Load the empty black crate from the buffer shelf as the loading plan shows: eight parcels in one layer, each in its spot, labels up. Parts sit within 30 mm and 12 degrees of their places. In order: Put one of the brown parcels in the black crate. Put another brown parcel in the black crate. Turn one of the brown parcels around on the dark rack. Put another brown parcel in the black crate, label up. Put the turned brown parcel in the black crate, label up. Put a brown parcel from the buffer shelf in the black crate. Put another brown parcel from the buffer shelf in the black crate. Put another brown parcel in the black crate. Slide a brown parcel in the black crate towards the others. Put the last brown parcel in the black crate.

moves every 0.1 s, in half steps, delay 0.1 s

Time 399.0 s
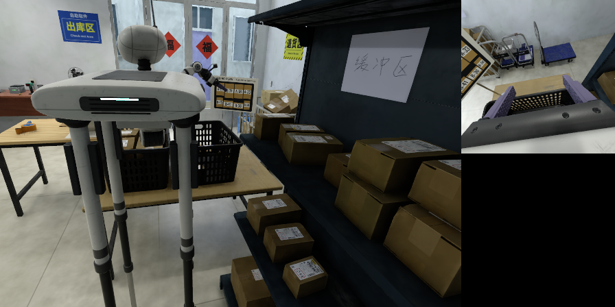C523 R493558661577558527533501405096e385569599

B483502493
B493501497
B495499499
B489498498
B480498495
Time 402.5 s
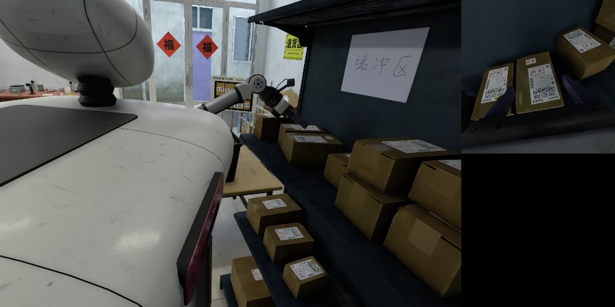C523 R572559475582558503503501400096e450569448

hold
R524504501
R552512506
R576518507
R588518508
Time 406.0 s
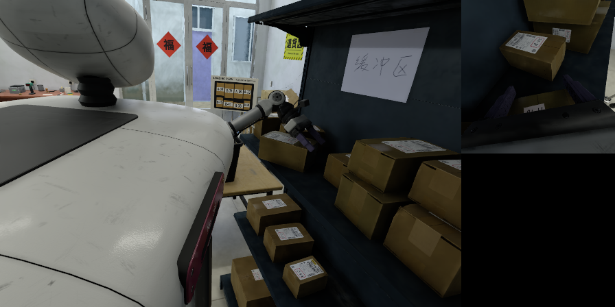C523 R584574454565557449438500421095e475583448

R472506496502514500500
R461506493502518500500
R452506493502522500500
R450506495502524500500
R449506497502526500500
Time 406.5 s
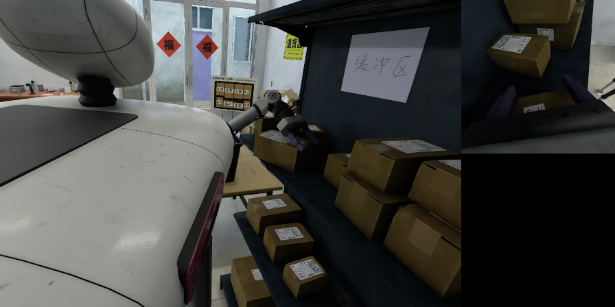C523 R574574451555557439426500433096e472584449

R449506499502526500500
R451506499500524500500
R460506503500518500500
R472506506500510500500
R485506505502504500500
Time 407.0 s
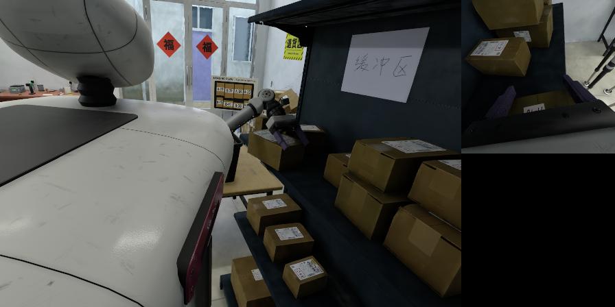C523 R563574450544557430416500446096e471585449

hold
R499506504
hold
R499502504
R499486504
R499468504500500500514
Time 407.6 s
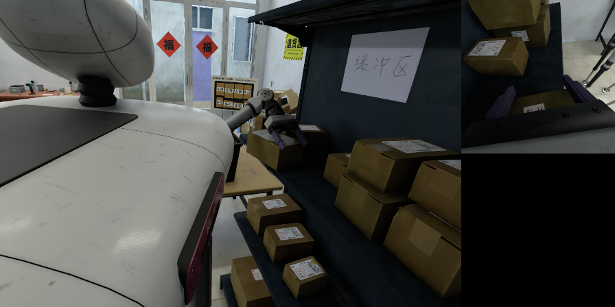C523 R562573451544557431415500447096e471584449

R497456503498492502500
R494456507494480501500
R491468512492470500500
R490482516489466502500
R490490516489464502500
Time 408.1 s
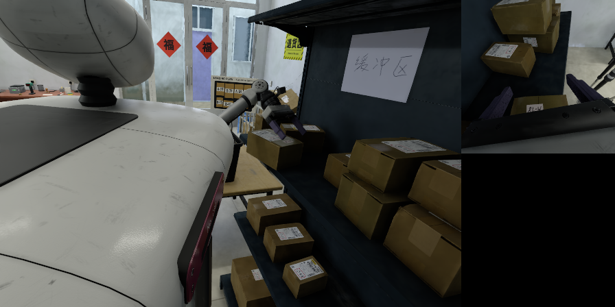C523 R560564453554555436425497434110e467581449

R490490516489464502500
R488490516487464501500
R488490516487462501500
R488490518489462502500
R488490518489464502500
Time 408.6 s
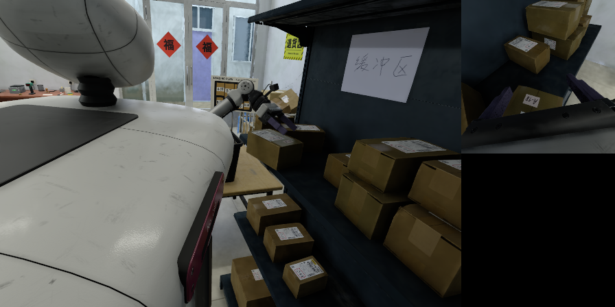C523 R557561458574549455455486412110e448584451

R488490518489464502500
R486490517489464502500
R485490519489464502500
R485490519487464501500
R485492519490462500500
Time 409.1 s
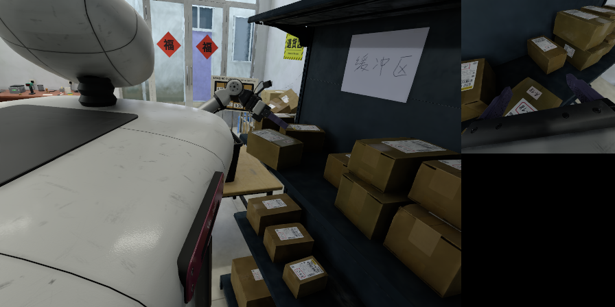C523 R554558463585547477487476404110e434581449

R485492519489462502500
R483492519489464502500
R482492518487464501500
R480494518488464499500
R478494518486464499500
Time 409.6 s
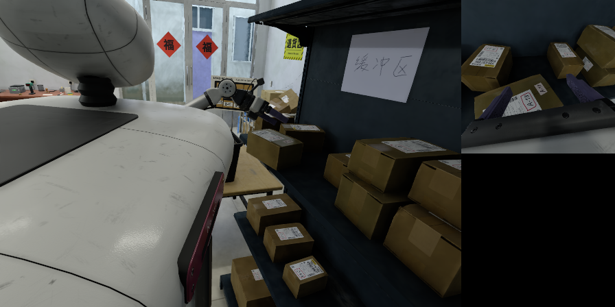C523 R549556468589546502520466408110e422573443

R475494519484466496500
R473496519482466496500
R471498518483466494500
R467498517481468492500
R465500517479468491500
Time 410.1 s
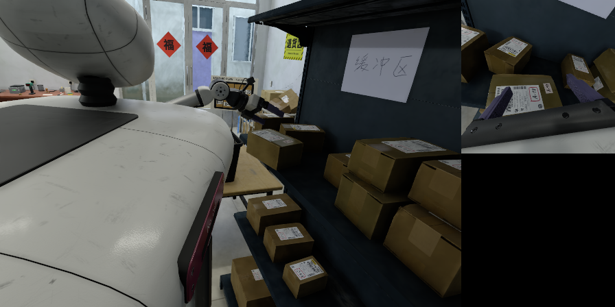C523 R541555472587544523545450426110e411564435

R464502516480470489500e462478467
R462504514480470487500e462484467
R460504516478470487500e464500476
R462506514479472485500e469512483
R465512511477474483500e468510480
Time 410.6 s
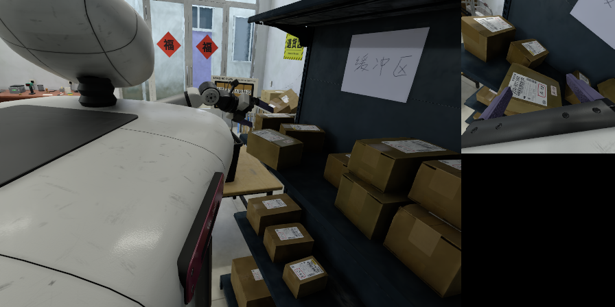C523 R531556476583540539555432451110e401562428

R470518506478476481500
R475524501478478479500
R482532496479480475500
R488538491479484473500
R495546485482488469500e476548499
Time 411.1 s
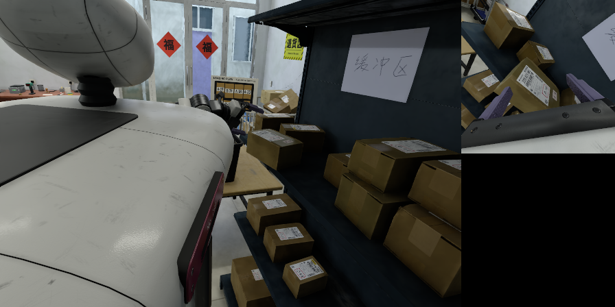C523 R525564476583530548545414477110e392564421

R500552480483490467500e482588518
R505556477483492465500
R510554476485492466500
R510556476485492466500
R509554477485492466500e528670512
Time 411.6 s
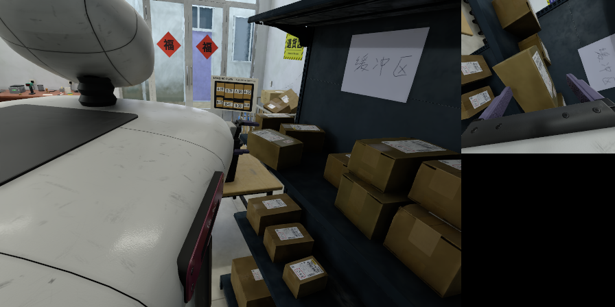C523 R526576470585512551519402491110e390590427

R506544481488494471500e529644498
R505532485492496480500e533620491
R502520492496498489500e523570491
Re510528494
hold
